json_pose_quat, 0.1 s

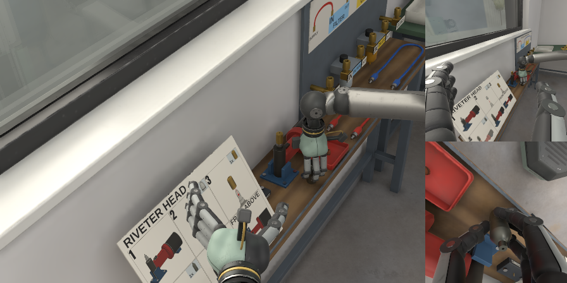R 507 -262 40, 1 1 -100, -56 83 0, 24, tips 0 -17 144, 23 5 146, 0 24 147, -23 5 145. L 465 334 484, 41 -91 -7, -90 -39 -21, 126, tips 0 76 145, 23 -74 147, 0 -74 147, -23 -74 147. Base. Camera 190 906 1127, 37 -69 -62, -91 -42 -8
{"right": {"position": [0.507, -0.262, 0.040], "rotation": [0.003, -0.292, 0.957, 0.002], "gripper": 0.024, "thumb": [0.000, -0.017, 0.144], "index": [0.023, 0.005, 0.146], "middle": [0.000, 0.024, 0.147], "ring": [-0.023, 0.005, 0.145]}, "left": {"position": [0.465, 0.334, 0.484], "rotation": [0.307, 0.568, -0.460, 0.609], "gripper": 0.126, "thumb": [0.000, 0.076, 0.145], "index": [0.023, -0.074, 0.147], "middle": [0.000, -0.074, 0.147], "ring": [-0.023, -0.074, 0.147]}, "base": [0.000, 0.000, 0.000]}

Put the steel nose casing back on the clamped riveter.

{"right": {"position": [0.508, -0.261, 0.064], "rotation": [0.004, -0.304, 0.953, -0.005], "gripper": 0.010, "thumb": [0.000, -0.012, 0.142], "index": [0.023, 0.005, 0.145], "middle": [0.000, 0.015, 0.145], "ring": [-0.023, 0.004, 0.145]}, "left": {"rotation": [0.306, 0.568, -0.460, 0.609]}}
